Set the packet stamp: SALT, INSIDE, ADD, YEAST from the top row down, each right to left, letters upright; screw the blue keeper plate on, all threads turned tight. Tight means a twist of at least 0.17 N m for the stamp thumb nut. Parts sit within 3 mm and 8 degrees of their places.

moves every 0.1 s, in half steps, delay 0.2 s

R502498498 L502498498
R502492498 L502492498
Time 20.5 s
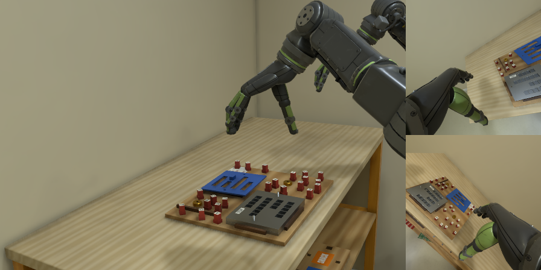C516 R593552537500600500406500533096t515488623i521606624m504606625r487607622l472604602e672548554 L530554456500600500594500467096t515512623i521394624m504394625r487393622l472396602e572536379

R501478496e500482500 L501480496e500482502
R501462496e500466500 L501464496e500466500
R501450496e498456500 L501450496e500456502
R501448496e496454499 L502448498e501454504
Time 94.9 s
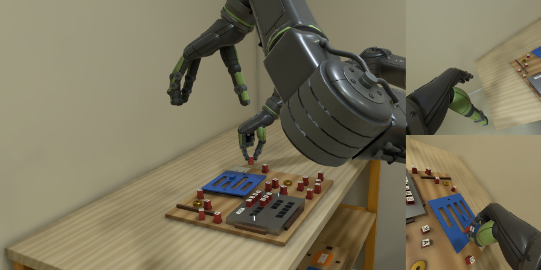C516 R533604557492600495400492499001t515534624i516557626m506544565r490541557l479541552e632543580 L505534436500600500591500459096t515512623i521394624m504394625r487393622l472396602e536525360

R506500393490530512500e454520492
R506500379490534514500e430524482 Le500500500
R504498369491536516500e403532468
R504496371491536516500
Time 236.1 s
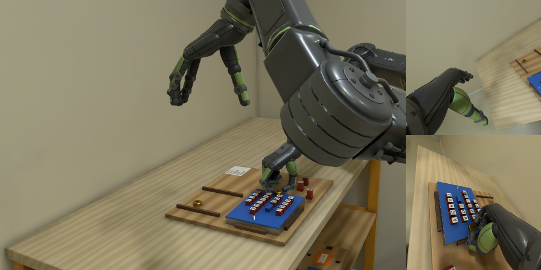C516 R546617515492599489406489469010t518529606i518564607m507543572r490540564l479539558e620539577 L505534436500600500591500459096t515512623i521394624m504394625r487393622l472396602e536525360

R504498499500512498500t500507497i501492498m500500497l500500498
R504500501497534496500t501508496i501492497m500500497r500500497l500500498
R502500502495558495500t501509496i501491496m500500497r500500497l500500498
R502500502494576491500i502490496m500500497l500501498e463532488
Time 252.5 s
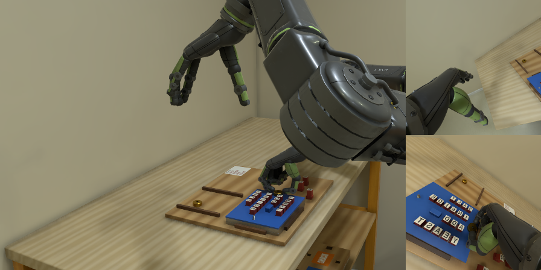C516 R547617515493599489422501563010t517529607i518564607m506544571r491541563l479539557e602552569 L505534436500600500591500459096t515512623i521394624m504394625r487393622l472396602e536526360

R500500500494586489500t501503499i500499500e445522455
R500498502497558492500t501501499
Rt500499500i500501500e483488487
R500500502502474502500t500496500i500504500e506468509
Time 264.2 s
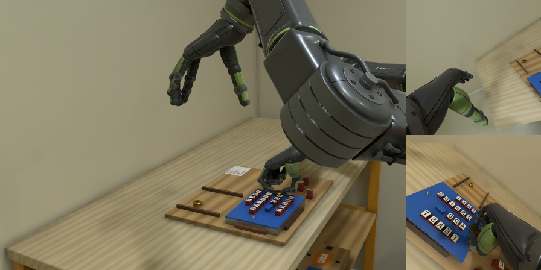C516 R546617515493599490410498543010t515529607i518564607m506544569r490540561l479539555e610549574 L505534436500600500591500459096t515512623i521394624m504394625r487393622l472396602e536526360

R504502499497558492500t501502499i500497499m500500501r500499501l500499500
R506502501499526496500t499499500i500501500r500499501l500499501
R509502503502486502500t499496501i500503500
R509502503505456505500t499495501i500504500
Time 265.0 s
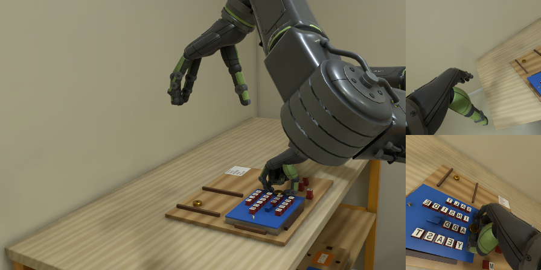C516 R546617515494599490421501561016t515525607i518568607m506544569r490540561l478539555e603551570 L505534436500600500591500459096t515512623i521394624m504394625r487393622l472396602e536525360

R500498502504480501500t502500500m500500504
R502498502502478502500r500500502l501500502
R504498499502478502500m500500502r500500502
R504498499502480502500m500500501
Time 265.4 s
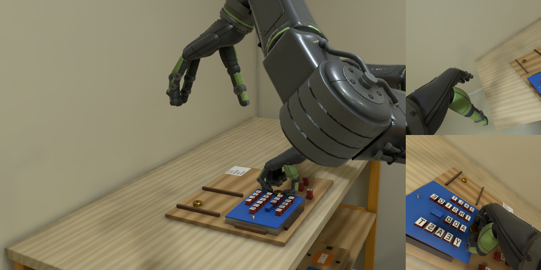C516 R546618515495600492412499548016t516525607i517568607m506543573r490540563l478539558e606550572 L505534435500600500591500459096t515512623i521394624m504394625r487393622l472396602e536525360

R502498500500480502500r500500502l500500501
R500498502500478502500
R502498502500478502500
R502498500500480502500
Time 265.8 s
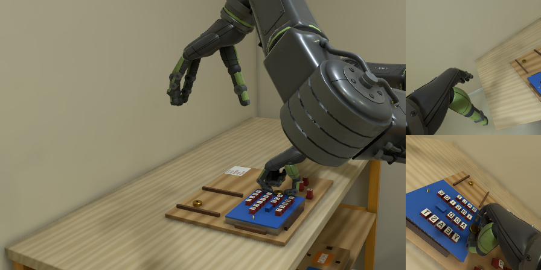C516 R546618515495600493406497533016t517525607i517568607m506543574r490540566l479539559e610549574 L505534435500600500591500459096t515512623i521394624m504394625r487393622l472396602e536525360

R502498500500488502500
Re500494500
hold
hold
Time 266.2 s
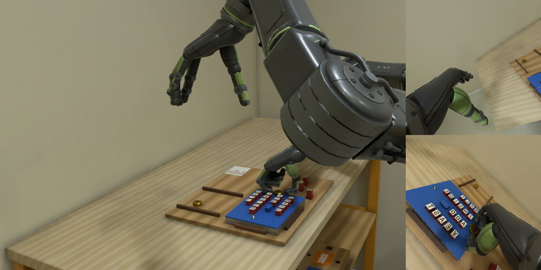C516 R546618515494600493403496524016t517525607i517568607m506543574r490540566l479539559e612548575 L505534436500600500591500459096t515512623i521394624m504394625r487393622l472396602e536525360

R502498500500504500500
Rt501506500i501494501
R502500502500504500500t501508500i500497500
R502498502500502500500t501508497i501493497m500500498r500500498l500500499
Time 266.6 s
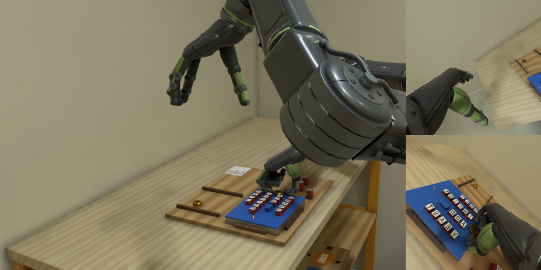C516 R546618515494600493403496525015t517526607i518567608m506543574r490540566l479539559e612548574 L505534436500600500591500459096t515512623i521394624m504394625r487393622l472396602e536525360

Rt500501499i500497499m500501500r499500500l501500500
R500498500t501507496i502490496m500500498r500500498l500500498
Rt501514493i503485493m500500497r500500497l501500497
R502498500500502500500t502517491i503484491
R502498500500512500500t502519491i503482491m500500497r500500497l501501497
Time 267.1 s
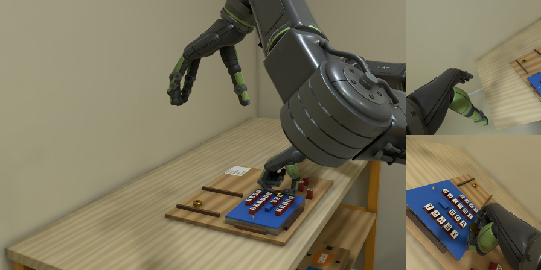C516 R546618515494600493404496526011t517528606i518564607m506544573r490540565l479539558e611548574 L505534436500600500591500459096t515512623i521394624m504394625r487393622l472396602e536525360

R502498500498524498500m500500497r500500497
R502498502498528498500m500500497l500500498
R504498501499530496500t504519490m500500497r500500497l500500498
R504500501499530496500e471502485
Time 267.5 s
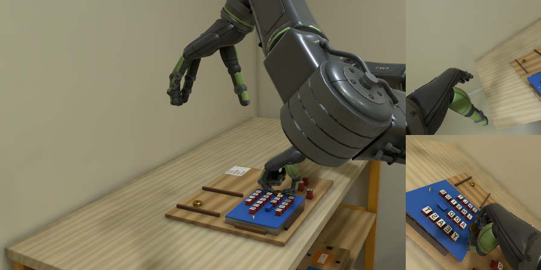C516 R546618515494600493406497535010t516529607i518563608m506544569r490540561l479540555e609549573 L505534435500600500591500459096t515512623i521394624m504394625r487393622l472396602e536525360

R504500501498530498500m500500497r500501498l500501498
R504500501498524498500
R504500501500516498500
R507500503500512498500m500501498r499501499l500501499
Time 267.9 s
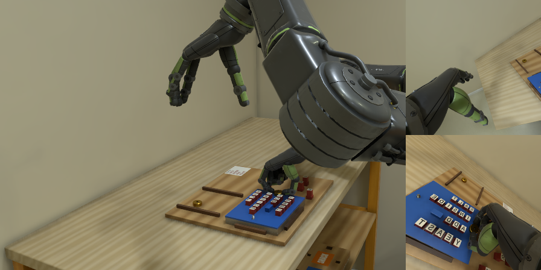C516 R546618515494600493416499554010t513529607i518563608m506544566r491540558l479540553e604550570 L504534435500600500591500459096t515512623i521394624m504394625r487393622l472396602e536525360

R502498502500500500500
hold
Rt507519489r500501499
R502498502500500500500
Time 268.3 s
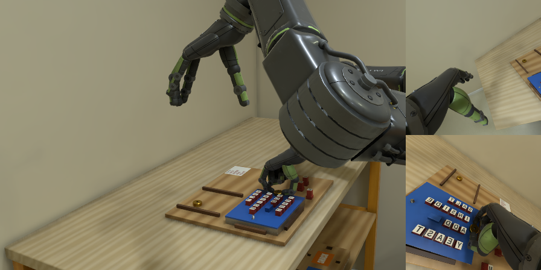C516 R546618515495600493419500559010t514529607i518563608m506545563r490541557l478541552e603551570 L505534435500600500591500459096t515512623i521394624m504394625r487393622l472396602e536525360

hold
Rt506517492i502485492r500501499
Rt503507497i501493497
Rt500499500i500501500r500499500
Rt500497500i501503500r500499501
Rt500495500i500505500
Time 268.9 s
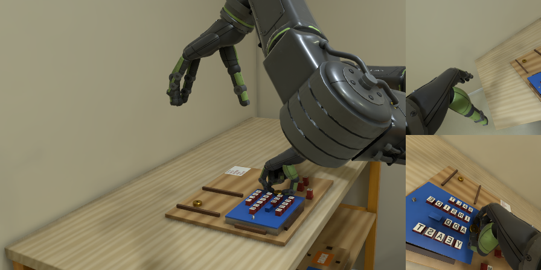C516 R546617515494600493419500558010t514529607i518563608m506545563r490543556l478541551e603551570 L505534435500600500591500459096t515512623i521394624m504394625r487393622l472396602e536525360

Rt501494501i499507500m500499504r500499502l500500502
Rt502496499i499504499m500498507r500499506l500499503
Rt503500499m500498508r500499504
Rm500500506r500500503l501498505
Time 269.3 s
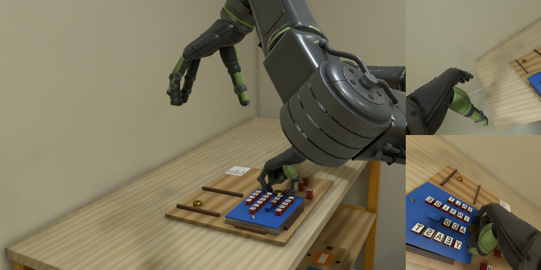C516 R546618515494600493419500559018t514523608i518569608m506544565r490541558l478541552e603551570 L505534436500600500591500459096t515512623i521394624m504394625r487393622l472396602e536525360

R502492500m500501505r500500502l500499503
R502482500l500500503
R488472500500496500500r500500502l500500502
R468466502502492500500t500499500i499501500r500500502
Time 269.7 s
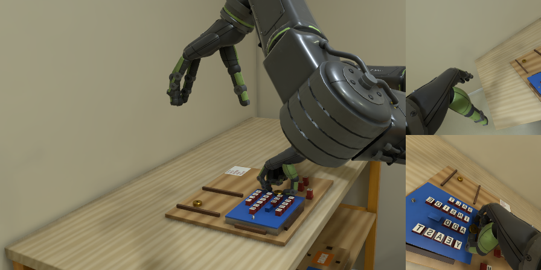C516 R546616515495600493419500559018t517524606i518570607m506544573r490540563l478540557e603550570 L505534436500600500591500459096t515512623i521394624m504394625r487393622l472396602e536525360

R436474503504486497500r500500502
R405488504504480497500r500500502l501500501e465482476
R387496505504476497500e456488467
R379498505506474499500e448496458
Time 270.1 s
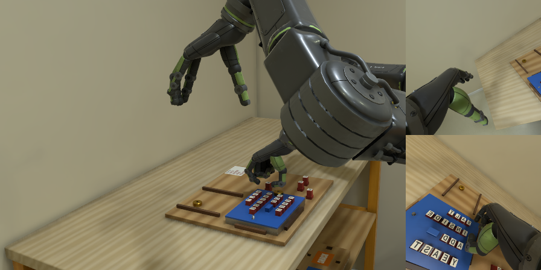C516 R535611515497600494415500552019t517523606i517571607m506544574r490540565l478539559e600547568 L505534435500600500591500459096t515512623i521394624m504394625r487393622l472396602e536525360

R375498505506474499500e447500454
R377500507506474499500e446506448
R395500506506478501500e450508448
R417508504504482501500
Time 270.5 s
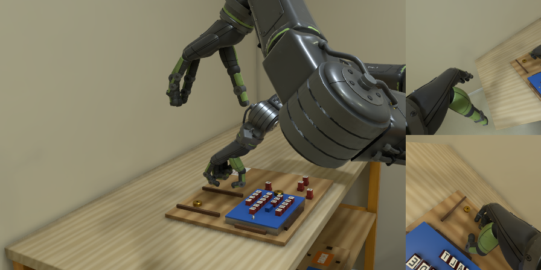C516 R505611517500600498405501533019t517523606i517571607m506544574r490540566l479539559e587545557 L504534435500600500591500459096t515512623i521394624m504394625r487393622l472396602e536526360

R450524503502488502500
R478536504502494502500
R496534503
R502522502
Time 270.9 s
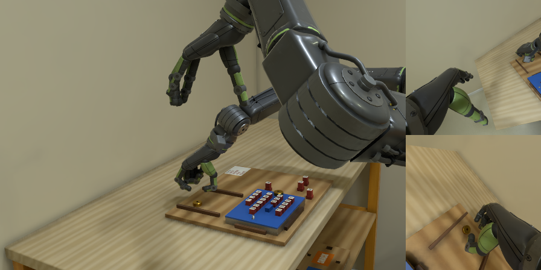C516 R492616518501600501403500523019t517523606i517571607m506544574r490540566l479539559e580550549 L504534435500600500591500459096t515512623i521394624m504394625r487393622l472396602e536526360

R502510500
R502502500
hold
hold
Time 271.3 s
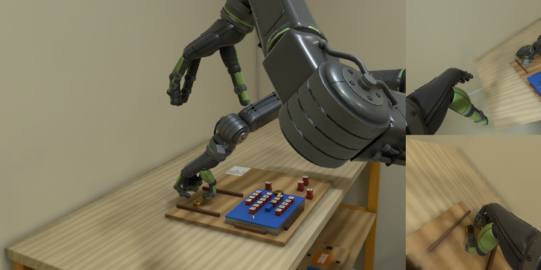C516 R492619518500600501403500523019t517523606i517571607m506544574r490540566l479539559e580552549 L505534435500600500591500459096t515512623i521394624m504394625r487393622l472396602e536526360

hold
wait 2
R504506501
R504514501
R502518502t500503499i500497499m500500499
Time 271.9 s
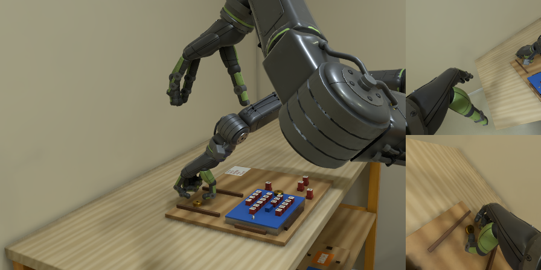C516 R492619518500600501403500523019t517523606i517571607m506544574r490540566l479539559e580552549 L505534435500600500591500459096t515512623i521394624m504394625r487393622l472396602e536526360

R502514500t501505500i501496500m500500501
Rt501505500i500499500m500500501
R504500501t500502500i500498500m500500499r500500499l500500499
R502498502t500502500i500496501m499500500r500500501l500499500
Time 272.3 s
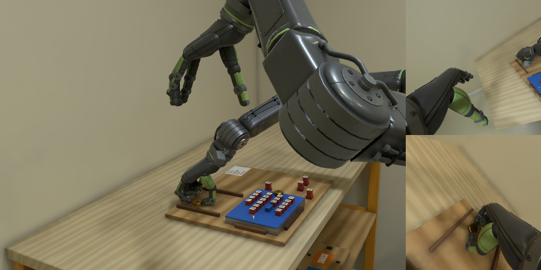C516 R492623518500600501403500523014t517526606i517568607m506544574r490540566l479539559e580554548 L505534435500600500591500459096t515512623i521394624m504394625r487393622l472396602e536526360

Rm500499500
Rt500502500i500496500m500500501l500500501
Rt500499500i500499499
Rt501502499i501497498m500500498r500500498l500501499
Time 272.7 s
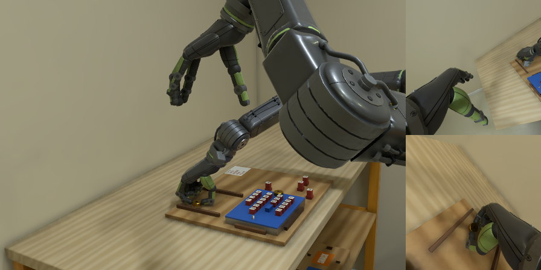C516 R492623518500600501403500523011t517528606i517565608m506543574r490540566l479539559e580554548 L505534435500600500591500459096t515512623i521394624m504394625r487393622l472396602e536526360

Rt501504498i501495498m500500497r500500497l500500497
Rt501505498i501495498m500500497l501500497
Rt500506498i501494498m500500497r500500497
R504490501m500500497r500500497l501501498
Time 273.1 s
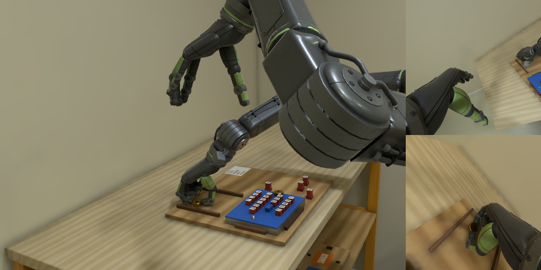C516 R492623518500600501403500523010t518529606i518564607m506543572r490540564l479539558e580554548 L505534435500600500591500459096t515512623i521394624m504394625r487393622l472396602e536526360

R504478501m500500497l500500498
R504456499m500500497r500500497l500500498e500472502
R509444492m500500497r500500497l500500498
R526452475500498502500
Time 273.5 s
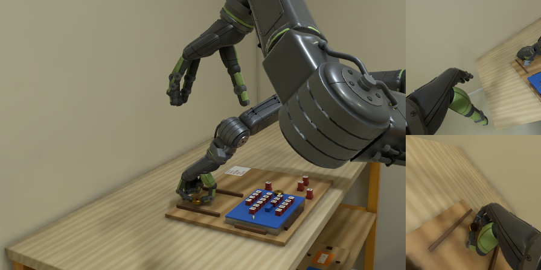C516 R492621518500600501403500523010t517529606i518564608m506543569r490540561l479540555e580553549 L505534435500600500591500459096t515512623i521394624m504394625r487393622l472396602e536526360

R549476455m500500497r500501497l500501498
R570482433500496500500e508484509 Le500500502
R589492414500494500500e502486502 Le497506507
R597498406500494500500m500501498r499501499l500501499e495494493
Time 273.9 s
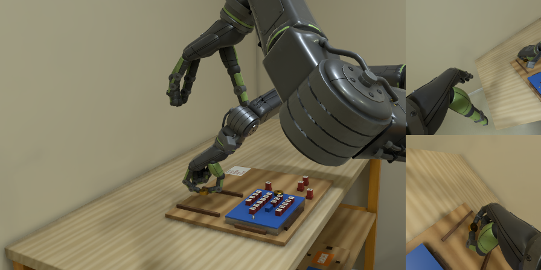C516 R501612508499600501402499521009t517529606i518564608m506543565r491541558l479540553e582546552 L505534435500600500591500459096t515512623i521394624m504394625r487393622l472396602e536525359

R595500406500494498500e490500488
R582500421e484502478
R563504440500496498500r500501499l500501499e484502478
R539508465
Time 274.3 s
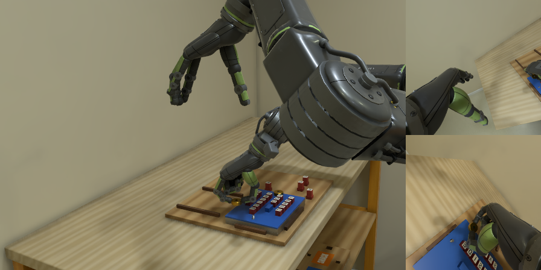C516 R519612490499600501402499518010t517529606i518564608m506544563r490542557l478541552e581545551 L505534435500600500591500459096t515512623i521394624m504394625r487393622l472396602e536525360

R516508485
hold
hold
hold
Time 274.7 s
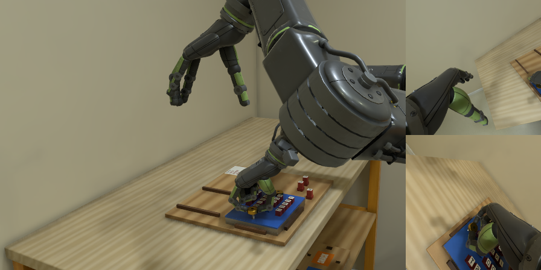C516 R525614483500600501401500517010t517529606i518564608m506544563r490542556l478542551e579547547 L505534435500600500591500459096t515512623i521394624m504394625r487393622l472396602e536525360

hold
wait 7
R504500501
R505502503
R505502503
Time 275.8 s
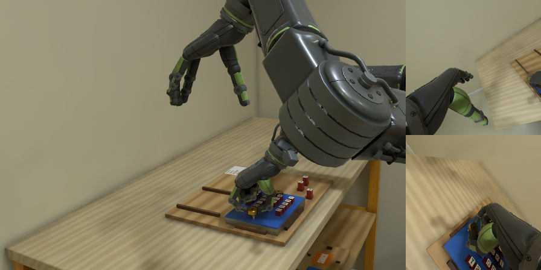C516 R525614483500600501401500516010t517529606i518564608m506544563r490542556l478542551e579546547 L505534435500600500591500459096t515512623i521394624m504394625r487393622l472396602e536525360

R504502501
R502504502
R502504502
R502502502
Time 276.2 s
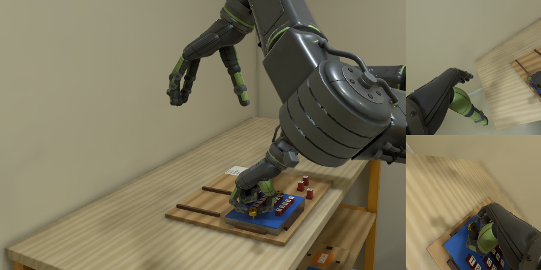C516 R526615484500600501401500516010t517529606i518564608m506544563r490542556l478542551e579547548 L505534435500600500591500459096t515512623i521394624m504394625r487393622l472396602e536525360

R502502502
R502502502
R502504502
R502498502
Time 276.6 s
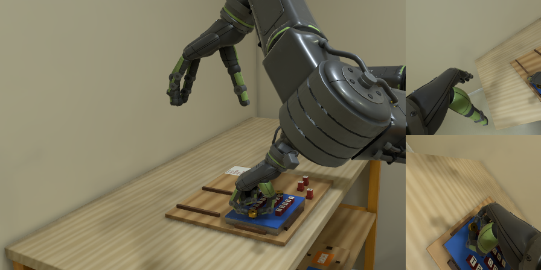C516 R526616484500600501401500516010t517529606i518564608m506544563r490542556l478542551e579548548 L505534435500600500591500459096t515512623i521394624m504394625r487393622l472396602e536525360

hold
hold
hold
hold
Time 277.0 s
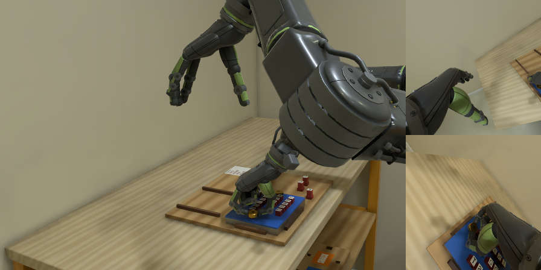C516 R526616484500600501401500516010t517529606i518564608m506544563r490542556l478542551e579548548 L504534435500600500591500459096t515512623i521394624m504394625r487393622l472396602e536525360

hold
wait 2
R500500502
R500502502
R500502502
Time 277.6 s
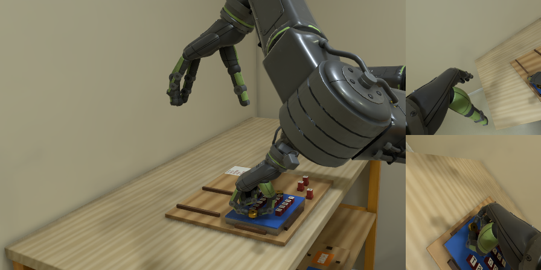C516 R526616484500600501401500516010t517529606i518564608m506544563r490542556l478542551e579548548 L505534435500600500591500459096t515512623i521394624m504394625r487393622l472396602e536525360

R500502502
hold
hold
hold
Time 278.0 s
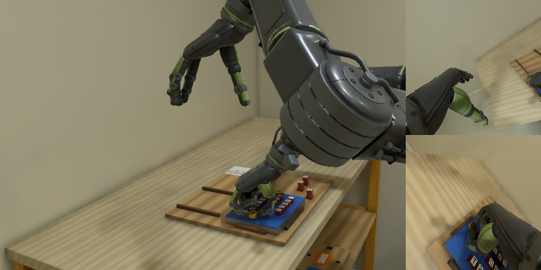C516 R526617484500600501401500516010t517529606i518564607m506544563r490542556l478542551e579548548 L505534435500600500591500459096t515512623i521394624m504394625r487393622l472396602e536525360

R500500502
hold
R500500502
R500502502t501506497m500501500r500501500
hold
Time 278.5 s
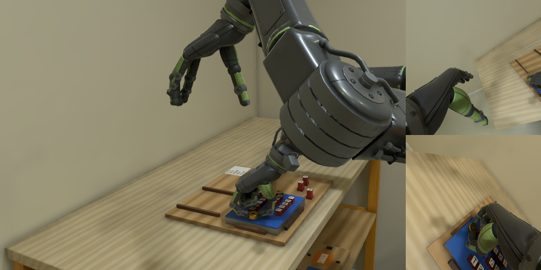C516 R526617484500600501401500516010t517529606i518564607m506544563r490542556l478542551e579549548 L505534435500600500591500459096t515512623i521394624m504394625r487393622l472396602e536525360

hold
R498500500500528500500t502508497i501493498
R498500500500558502500t502512495i502490496l500499500
R498500498500568502500t502513494i502489495e468516445
R498502498500570500500
R498502498500572500500
